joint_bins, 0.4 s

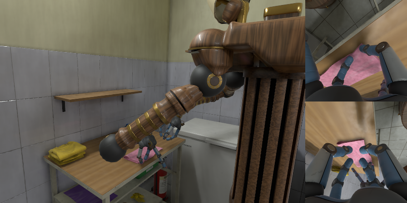R joints 78 76 -120 135 47 -52 -49, 524 -213 99, 36 35 -86, -50 86 14, 34, tips 0 -27 179, 26 0 179, 0 26 179, -27 0 178. L joints 41 53 -104 117 43 -95 -4, 526 44 20, 14 2 -99, -13 99 0, 32, tips 0 26 179, 146 0 157, 0 -25 179, -146 0 157. Torso joints 384. Base. Camera -132 897 592, 56 -81 -17, -82 -58 3

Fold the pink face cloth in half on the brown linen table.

128 128 128 128 128 128 128 45 128 128 128 128 128 128 128 128 128 128 128 128 128 128 128 127 128 128 128 32 128 123 128 128 128 128 128 132 128 128 128 128 128 128 128 128
